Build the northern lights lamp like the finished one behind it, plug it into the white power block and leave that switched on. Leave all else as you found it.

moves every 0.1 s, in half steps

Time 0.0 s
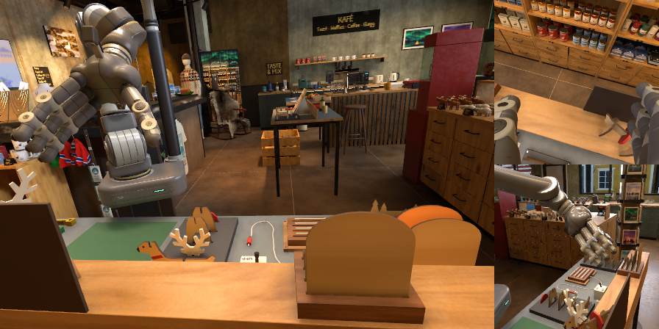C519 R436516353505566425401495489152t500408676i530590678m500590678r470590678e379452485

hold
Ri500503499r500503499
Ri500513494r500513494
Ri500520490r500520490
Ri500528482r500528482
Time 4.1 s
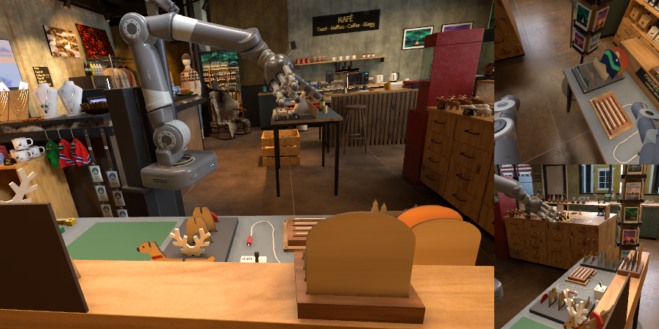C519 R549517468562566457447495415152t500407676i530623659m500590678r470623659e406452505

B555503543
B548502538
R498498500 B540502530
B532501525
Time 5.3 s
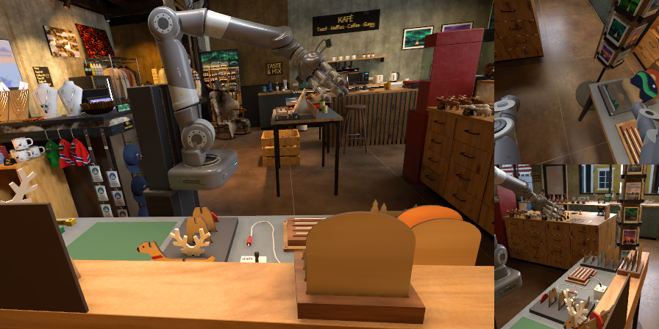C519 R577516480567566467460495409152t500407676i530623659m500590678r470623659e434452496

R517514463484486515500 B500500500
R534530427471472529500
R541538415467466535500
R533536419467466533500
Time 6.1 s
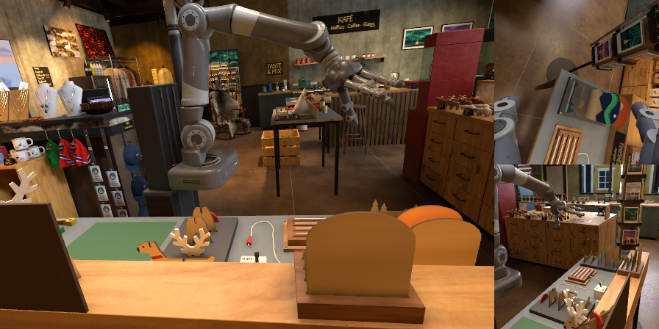C519 R589531449548580465518452414152t500407676i530623659m500590678r470623659e460452495

R520538431479462535500
R516542431483462535500
R516546431489460534500
R514550434493458536500
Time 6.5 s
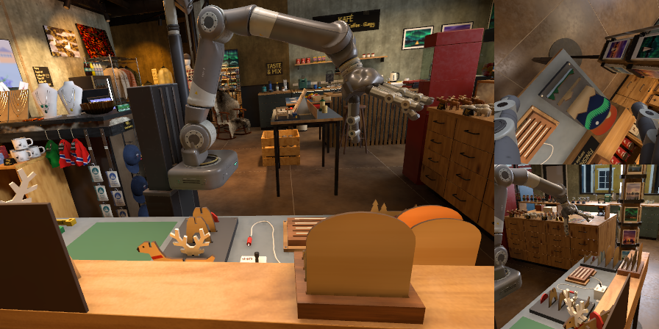C519 R592541434535589469555454430152t500407676i530623659m500590678r470623659e476455492

R514556436497456536500
R512562438501456536500
R510568438505452536500
R510574440511450534500
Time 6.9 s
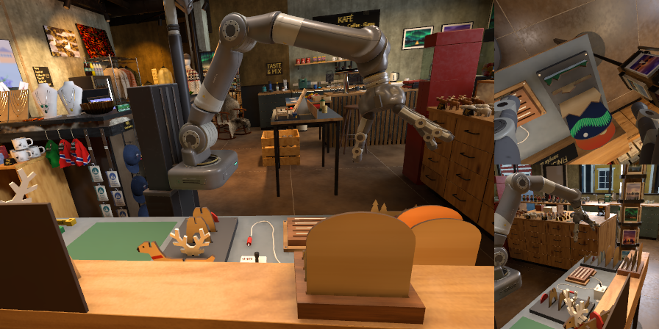C519 R594555420517597481586476455152t500407676i530623659m500590678r470623659e495465481

R510580444517450531500
R510584448519452527500
R508588452517462521500
R507594458512472514500
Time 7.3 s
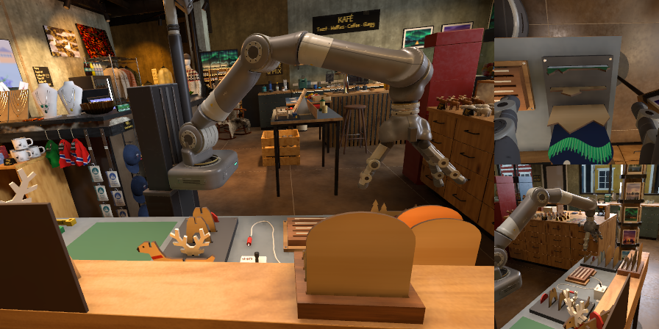C519 R595574409501600498599498484152t500407676i530623659m500590678r470623659e511482464

R507592464506484506500
R507584472
R503552484
R500518494
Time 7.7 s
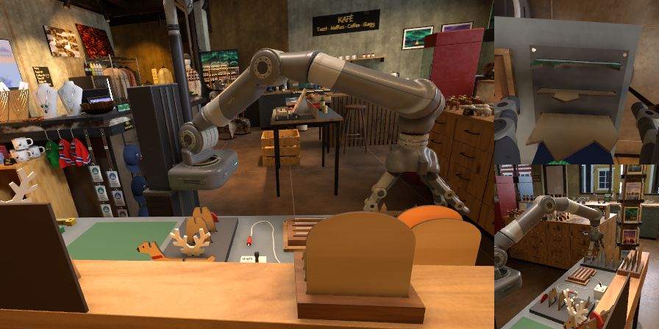C519 R596589404500600500599500488152t500407676i530623659m500590678r470623659e517493456

R500500500
hold
R500502500
R502520500
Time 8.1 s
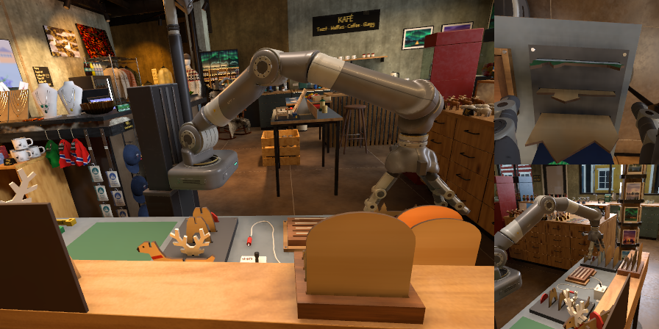C519 R596590404500600500599500488152t500407676i530623659m500590678r470623659e517493456

R504546500
R504554500
R502544500
R500524500500500500500
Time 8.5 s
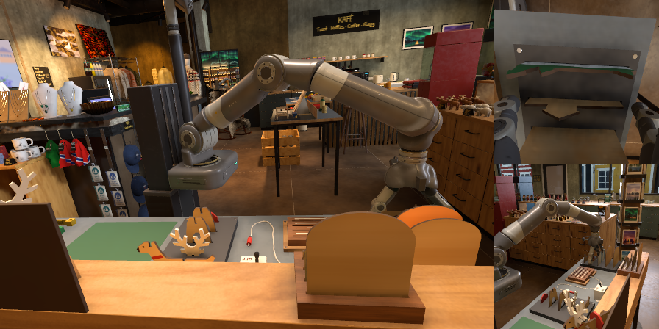C519 R597600404500600500599500488152t500407676i530623659m500590678r470623659e519497455

hold
hold
hold
Rt500507500i500502498m500494500r500502498
Rt500512500m500488500
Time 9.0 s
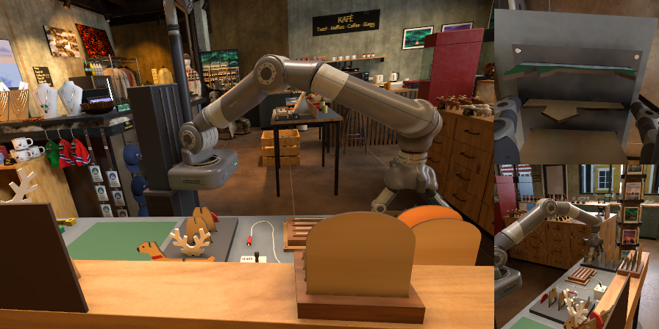C519 R597600404500600500599500488152t500411676i530622659m500587679r470622659e519498455

Rt500511500m500489500
Rt500508500m500494501
Rt500513503i500500499m500478504r500500499
Rt500525505i500497503m500457503r500496503
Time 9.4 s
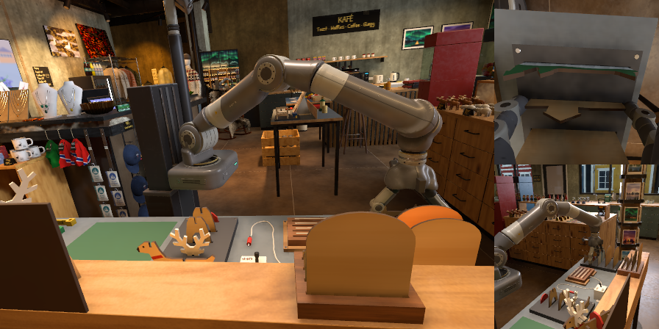C519 R597600404500600500599500488135t500419677i530620661m500577679r470620661e519498455

R500496500t500533504i500493505m500446500r500493506
R500486500i500493506r500493505
R500472500t500535502i500492506m500447498r500495504
R500458500i500492505r500496503
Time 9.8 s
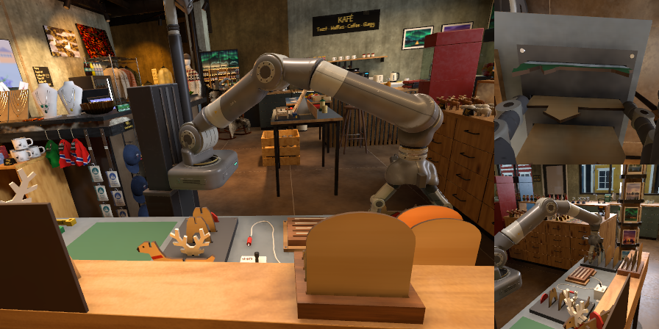C519 R597596404500600500599500488133t500420677i530612667m500577679r470611668e519496455

R498446502500512500500i500493505r500494504
R492430504500542500500i500495503m500446498r500497502
R484420509500568500500i500494503
R474420515500578500500i500498501r500499501
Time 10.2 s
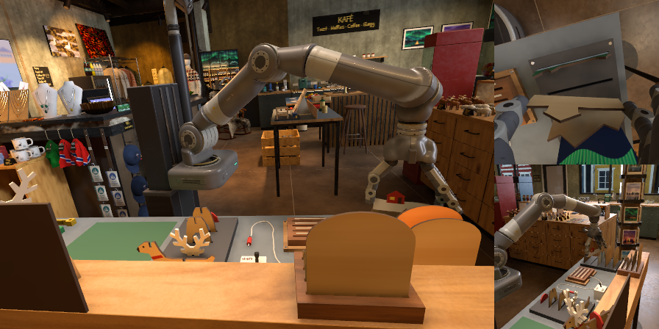C519 R595581406500600500588499453133t500421677i530604672m500577679r470608670e516490459

R467428521500582500500i500497502r500498501
R457438523502582502500i500495502
R449450524502582502500i500496502r500499500
R439464524500582500500r500498501
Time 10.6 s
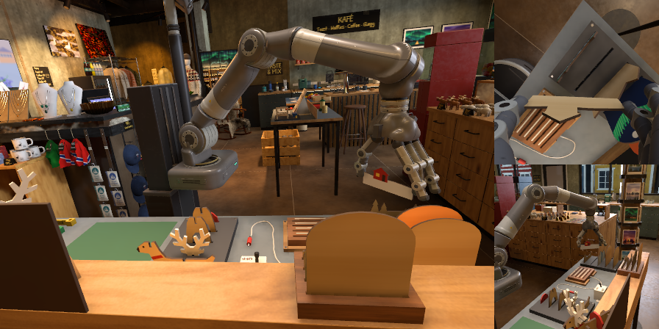C519 R585568411500600500543500410133t500420676i530600674m500576679r470605672e509479468

R431478528500582500500i500497501m500448499r500497502
R419494529500580502500r500495502
R411506527500580502500
R409516525502582502500i500497501r500498501
